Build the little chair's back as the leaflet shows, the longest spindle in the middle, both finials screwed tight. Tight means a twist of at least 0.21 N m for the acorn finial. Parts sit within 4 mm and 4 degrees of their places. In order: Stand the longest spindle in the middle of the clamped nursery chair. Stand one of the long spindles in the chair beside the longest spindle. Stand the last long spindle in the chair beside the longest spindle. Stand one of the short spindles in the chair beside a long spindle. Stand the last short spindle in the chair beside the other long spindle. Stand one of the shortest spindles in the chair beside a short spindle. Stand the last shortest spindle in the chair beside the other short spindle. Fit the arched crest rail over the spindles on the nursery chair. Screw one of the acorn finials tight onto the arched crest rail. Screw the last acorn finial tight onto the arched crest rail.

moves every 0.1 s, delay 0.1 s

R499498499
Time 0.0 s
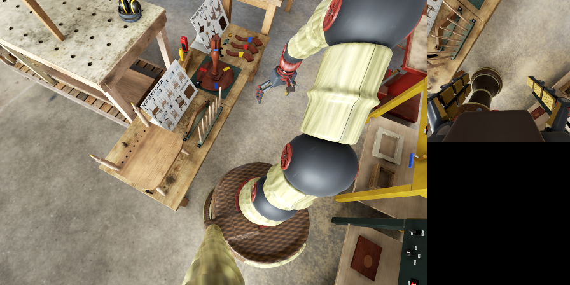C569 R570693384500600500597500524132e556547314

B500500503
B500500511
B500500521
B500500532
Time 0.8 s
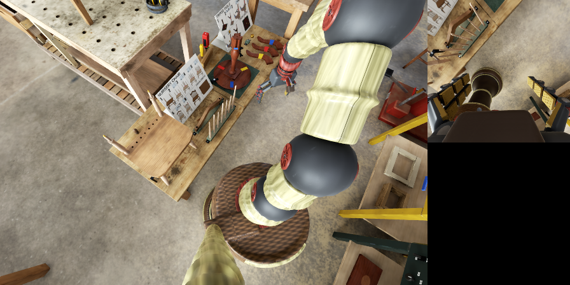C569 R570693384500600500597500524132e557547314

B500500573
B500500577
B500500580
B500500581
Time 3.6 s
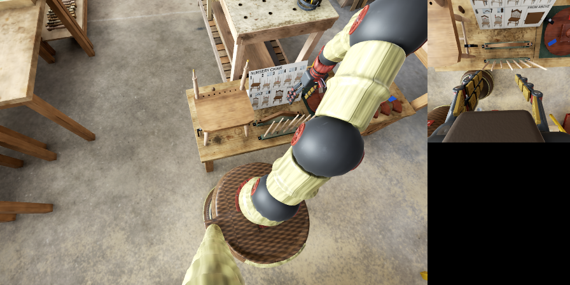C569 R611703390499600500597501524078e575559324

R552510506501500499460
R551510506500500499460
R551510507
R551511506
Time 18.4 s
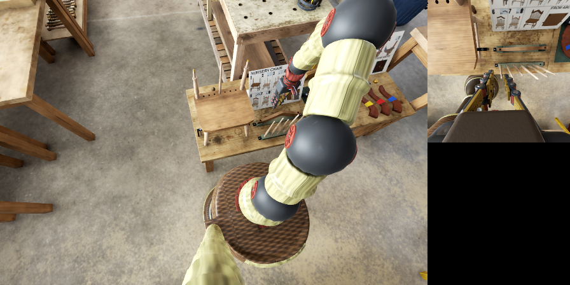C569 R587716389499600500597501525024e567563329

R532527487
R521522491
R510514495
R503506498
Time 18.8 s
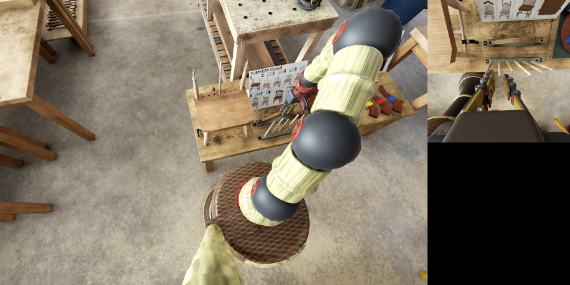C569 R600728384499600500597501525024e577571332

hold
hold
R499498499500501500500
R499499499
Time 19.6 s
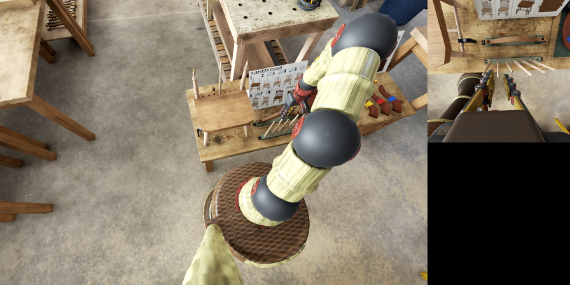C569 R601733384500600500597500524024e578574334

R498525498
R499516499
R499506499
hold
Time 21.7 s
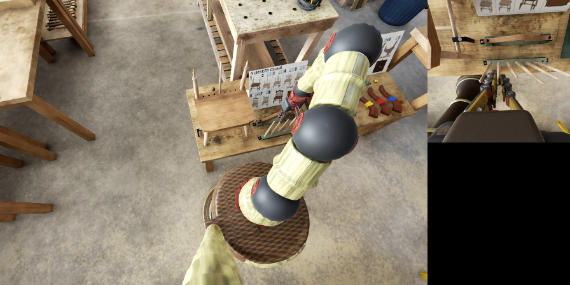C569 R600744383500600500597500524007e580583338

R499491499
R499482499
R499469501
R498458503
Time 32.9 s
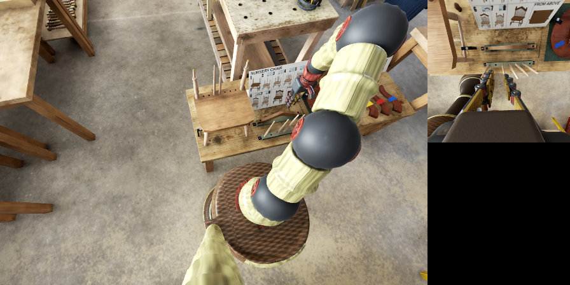C569 R607719393499600500597501524024e578569331

R537522491
R524518494
R511513496
R502505498
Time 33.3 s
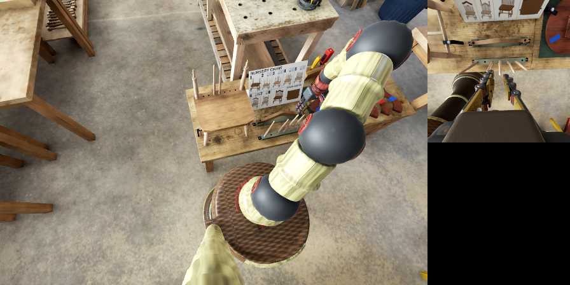C569 R623729389499600500597501524024e588578333

R499500499
hold
R500498499
hold
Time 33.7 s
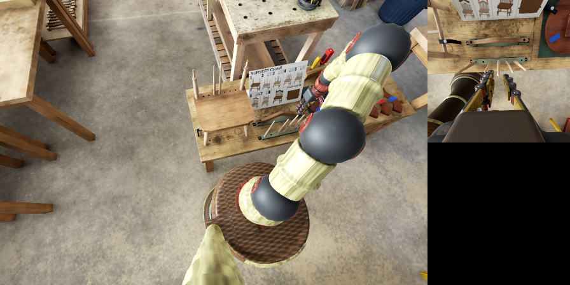C569 R624730389500600500597500524024e589579333

hold
R498498499
hold
R498498499
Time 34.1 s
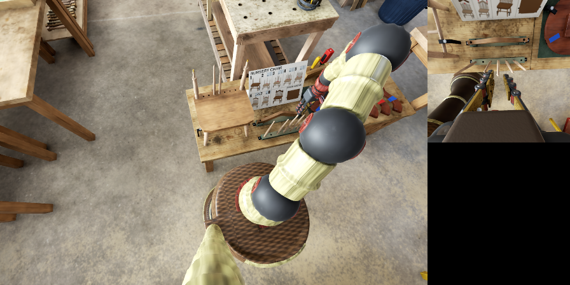C569 R624730389500600500597500524024e589579333

hold
hold
R499504499
R498512499500500501500
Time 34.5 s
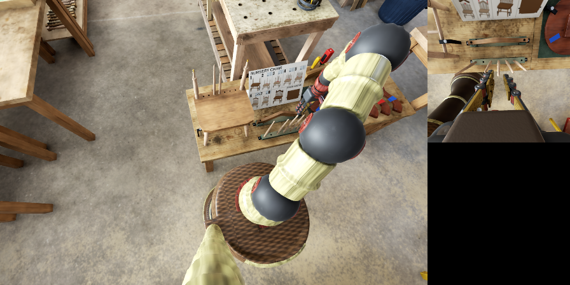C569 R624730389500600500597500524024e589579333

R498522499
R499528499
R499524499
R499516498
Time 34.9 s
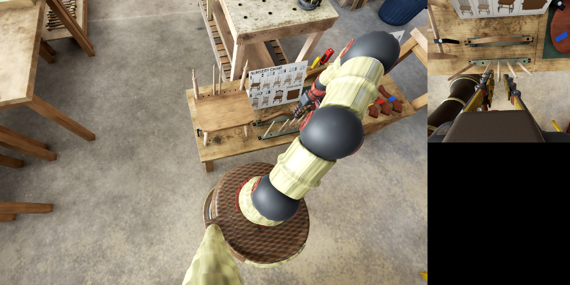C569 R623741389499600499597501524024e591586336

R499506498
hold
hold
R500498499500500500484
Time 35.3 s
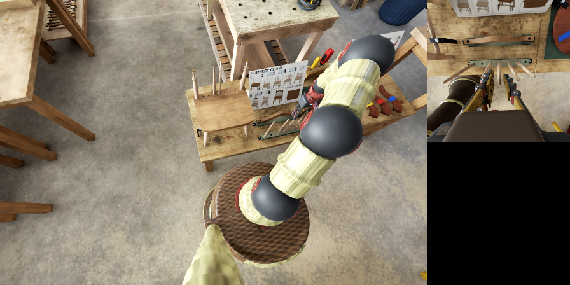C569 R623744389499600500597501524024e592589338

hold
hold
hold
hold
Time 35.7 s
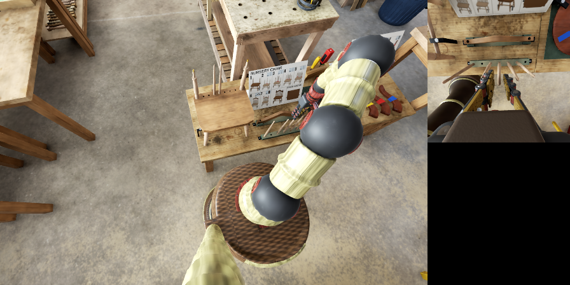C569 R623744389499600500597501524021e592589338

R499498499
hold
R499498499500500500497
hold
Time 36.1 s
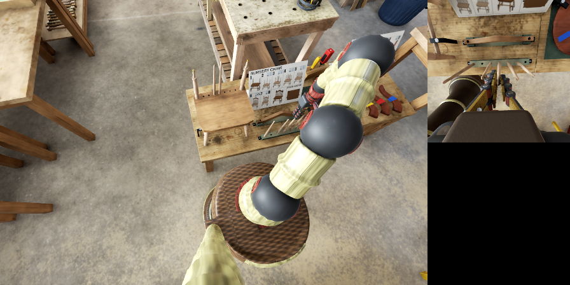C569 R623744389499600500597501524007e592589338

hold
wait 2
R499492499
R499484499
R499471501
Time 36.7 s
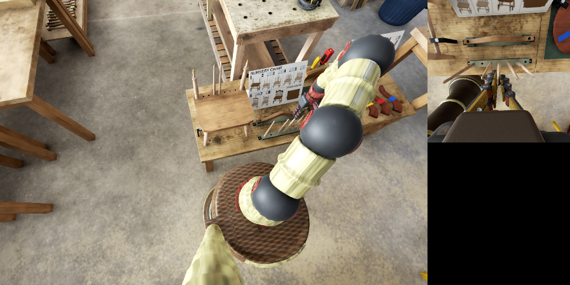C569 R623743389499600500597501524007e592589337

R499459503
R498451509
R496449515
R493449519500500500500
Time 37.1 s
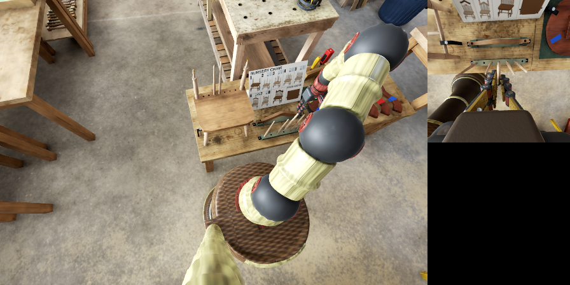C569 R623728391499600500597501524007e588578333

R491450521
R487451521
R483452520
R478453520
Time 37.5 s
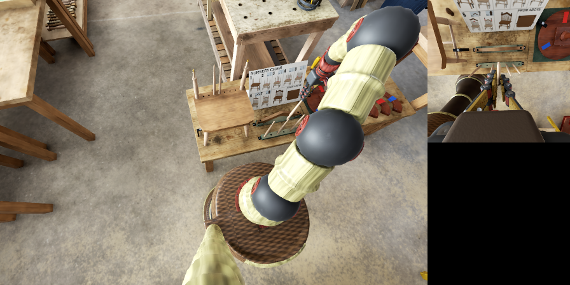C569 R618705401500600500597500524007e580566330

R473456519
R468460517
R463463516
R458468514
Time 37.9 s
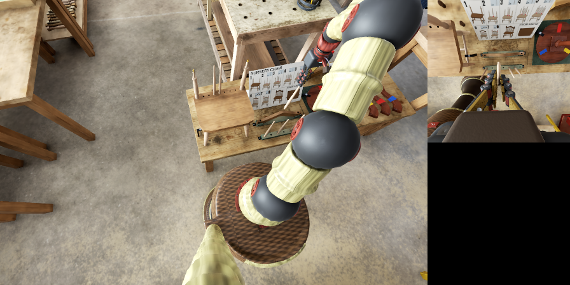C569 R608689408500600500597500524007e574560329

R454473512
R452478510
R450482508
R448487506
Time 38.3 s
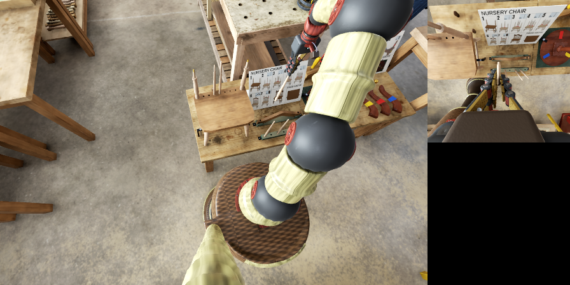C569 R587677414500600500597500524007e561554327

R446490505
R446493504
R446494503
R446496503
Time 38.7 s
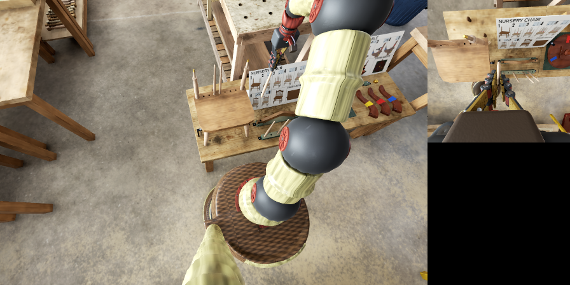C569 R567674416500600500597500524007e554552326

R446496504
R447496506
R447496508
R448496511
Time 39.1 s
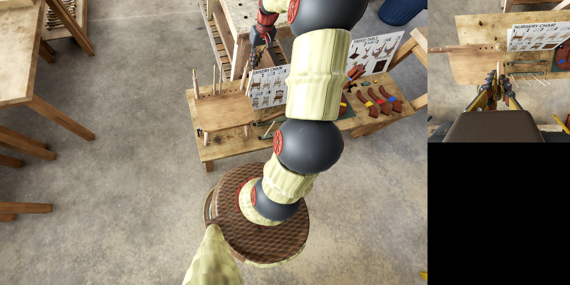C569 R544673418500600500597500524007e544552327

R449496515
R455496518
R464497521
R478497518
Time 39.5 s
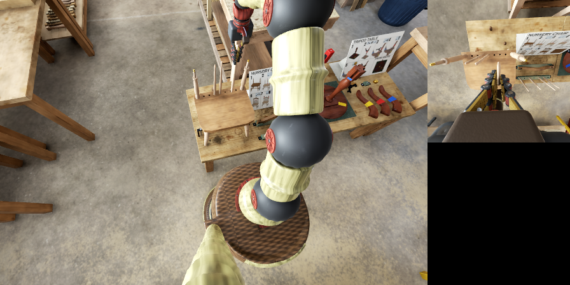C569 R521671426500600500597500524007e534557333

R490498513
R498498506
hold
hold
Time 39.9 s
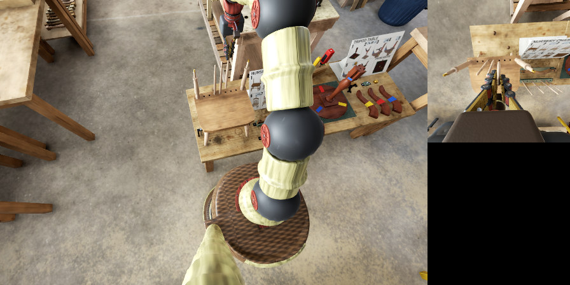C569 R516671430500600500597500524007e532559335

hold
hold
hold
hold
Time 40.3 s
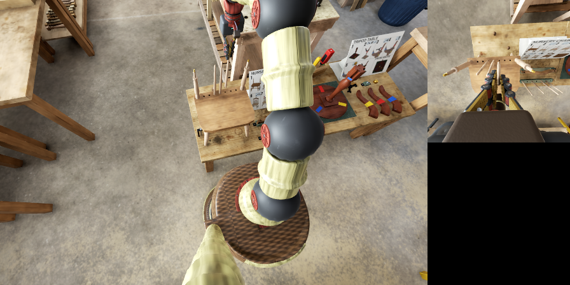C569 R516671431499600500597501524007e532559335

R502499499
hold
hold
hold
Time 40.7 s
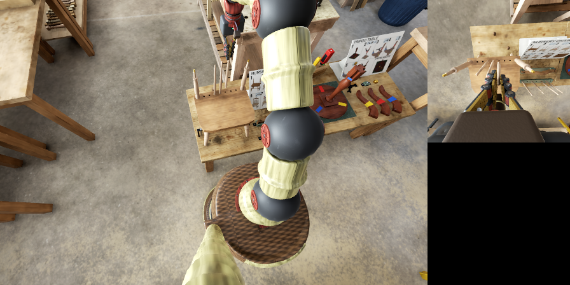C569 R517672431499600500597501524007e532559335

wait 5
R501503499
R501509500
R501517500
R501522500
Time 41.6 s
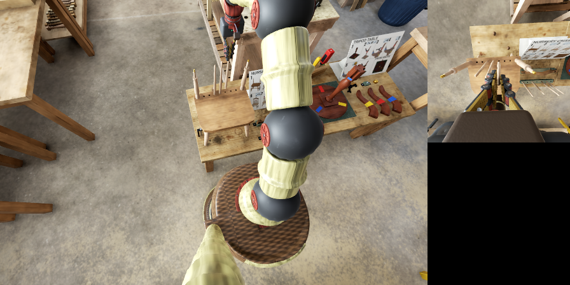C569 R517674431499600500597501524007e532560336

R501521499
R501516499
R501512498
R501511498
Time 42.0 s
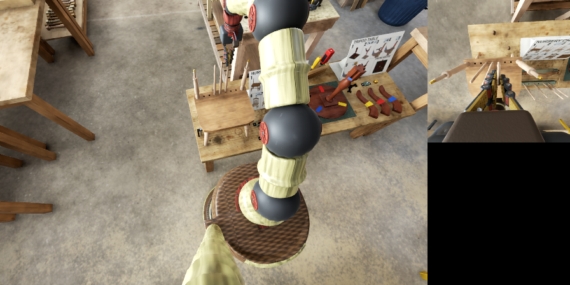C569 R517684431499600500597501524007e532564339

R501510499
R501508499
R501504499
hold
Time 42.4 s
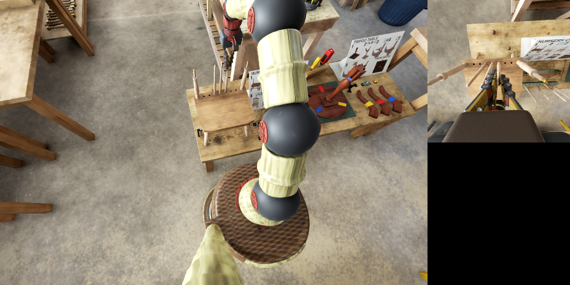C569 R517687431499600500597501524007e532566341

hold
R501501498500500500509
hold
hold
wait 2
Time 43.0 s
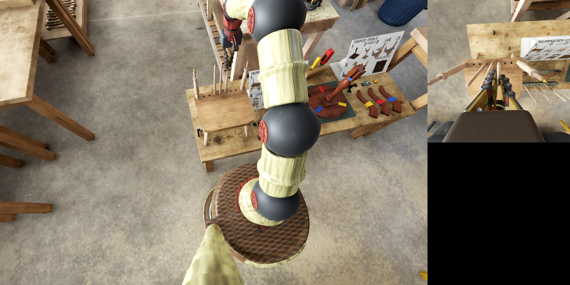C569 R517687432499600500597501524007e532566341

hold
hold
hold
hold
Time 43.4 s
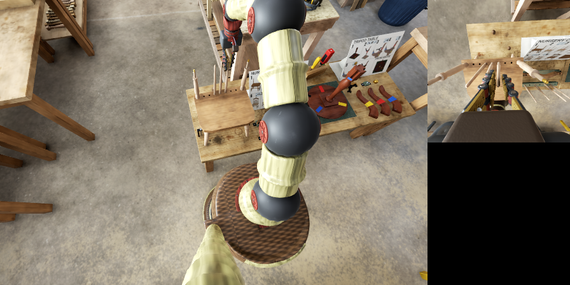C569 R517688431499600500597501524016e532566340

hold
hold
hold
hold
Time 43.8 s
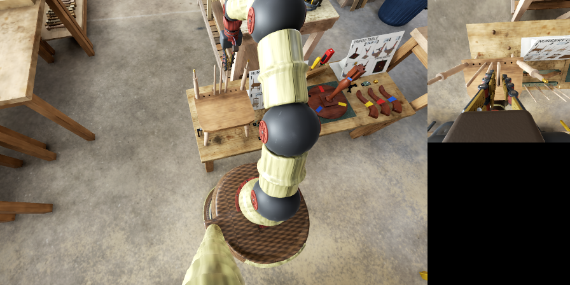C569 R517688431499600500597501524016e532566341

hold
R500492499
R500483499
R501472499
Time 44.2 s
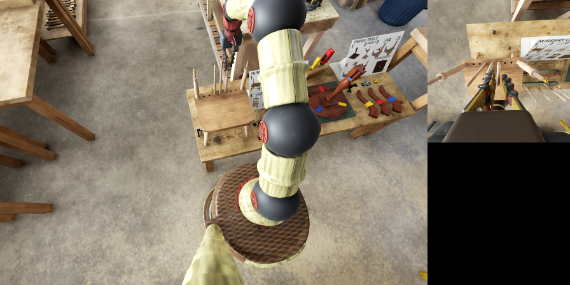C569 R517687431499600500597501524016e532566340

R501467498
R502473494
R505485491500500500508
R513500484
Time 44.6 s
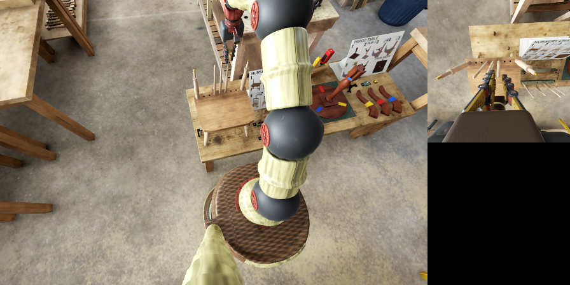C569 R517676430499600501597501524016e532560336

R522511478
R531521473
R538525471
R541528471
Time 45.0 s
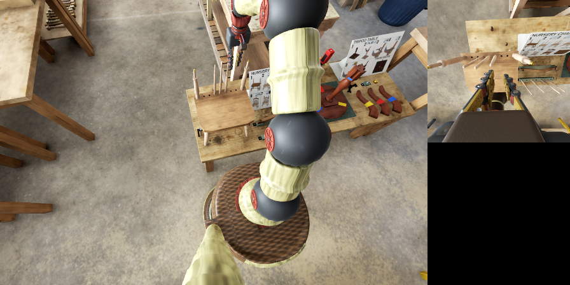C569 R526680422499600500597501524024e536557332

R541529472
R540529473
R540529473
R540529473
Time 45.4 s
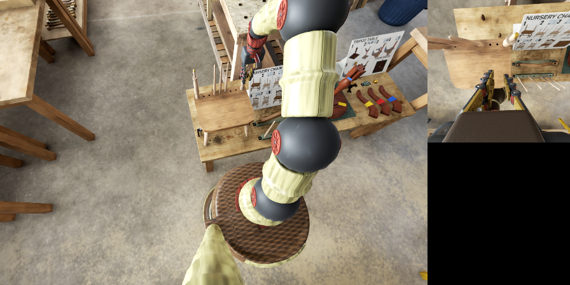C569 R542693411499600500597501524024e544557330

R540529473
R540529473500500499500
R540529472
R539529472
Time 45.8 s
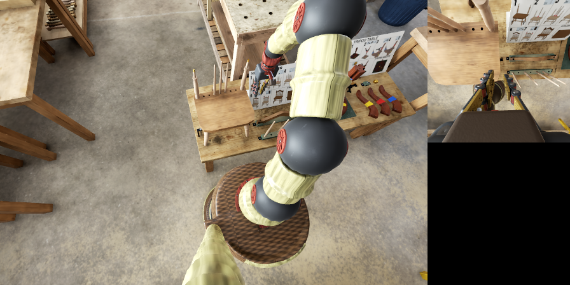C569 R560707400499600500597501524024e552560330

R539529473
R539529474
R538530473
R534531476
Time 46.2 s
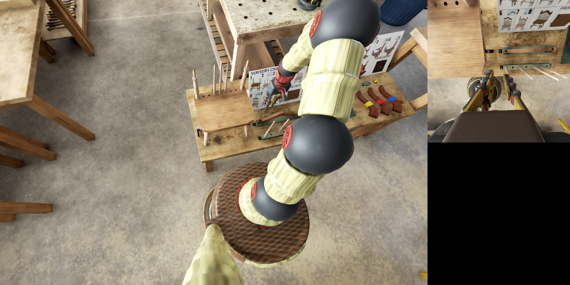C569 R577720390499600500597501524024e563565331

R528530479
R518523487
R509515493
R502506497
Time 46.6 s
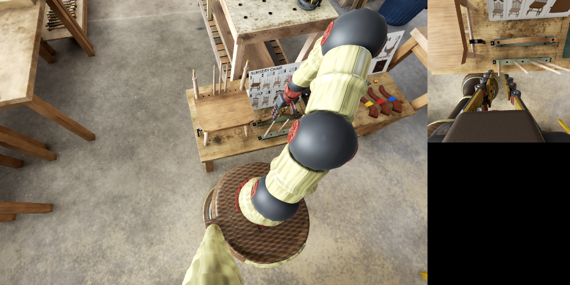C569 R589733382499600500597501524024e571572333

hold
hold
hold
hold
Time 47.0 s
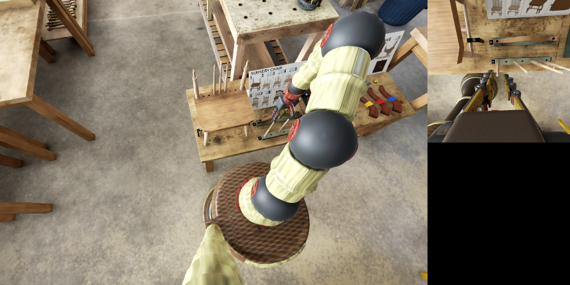C569 R590735381500600500597500524024e572574334

hold
R499498499
R498498499
hold
hold
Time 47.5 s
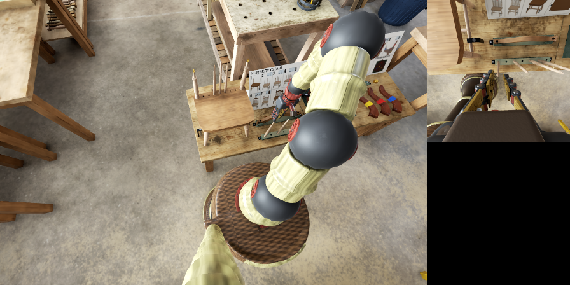C569 R590735381500600500597500524024e572574334

hold
R498504499500499499500
R497512498
R497522497
R498528498
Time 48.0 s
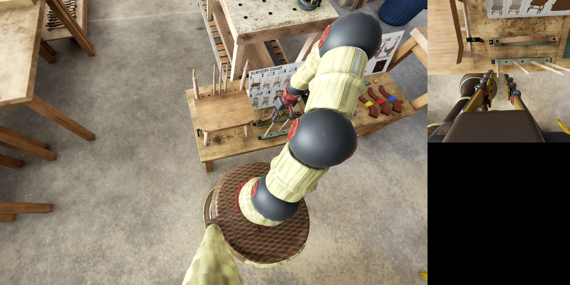C569 R589738381501600500597499525024e572576336

R499525498
R499516499
R499506499
hold
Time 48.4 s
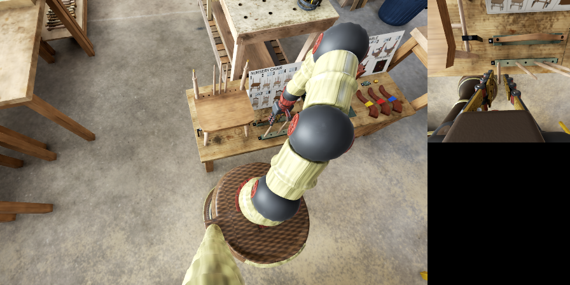C569 R589749380500600500597500525024e573584340

hold
R500498499500500500484
hold
hold
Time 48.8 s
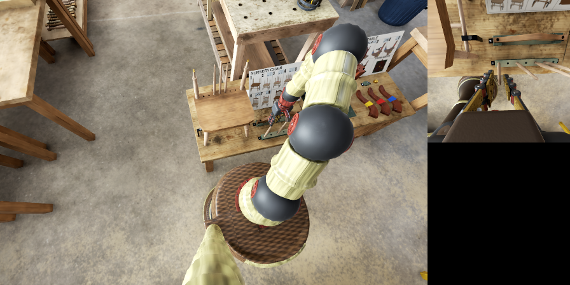C569 R589749381501600500597500525024e574584340

hold
R499498499
hold
hold
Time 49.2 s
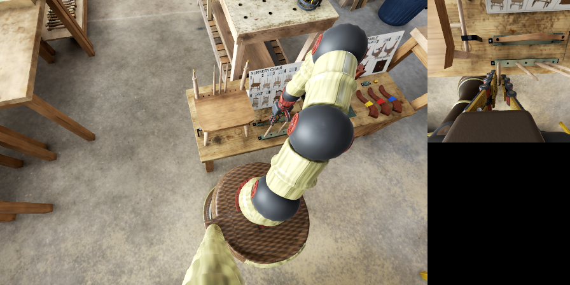C569 R589749381500600500597500525008e574584340

R499498499500500500497
hold
hold
R500498499
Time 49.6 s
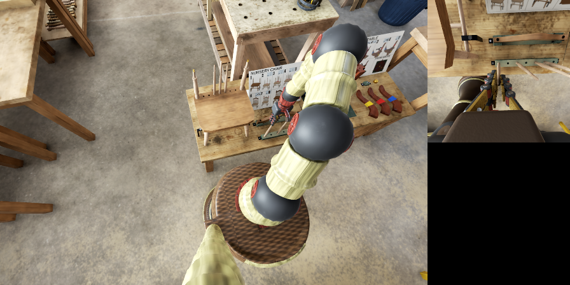C569 R589749381500600500597500525007e574584340

hold
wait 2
R499492499
R499483499
R499469501
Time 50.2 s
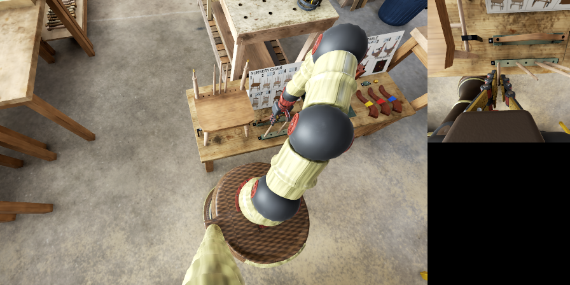C569 R589748380500600500597500525007e573584339

R498457502
R497448508
R496446513
R495445518
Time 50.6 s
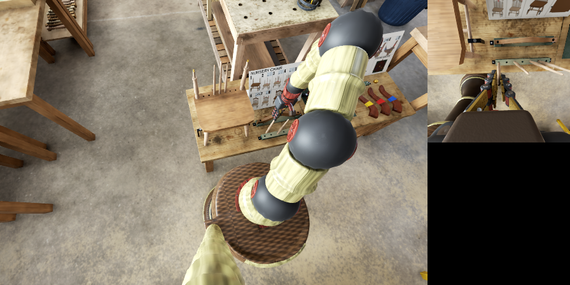C569 R588732382501600500597499525007e570572333

R495446518
R494445518
R491446517
R487446517
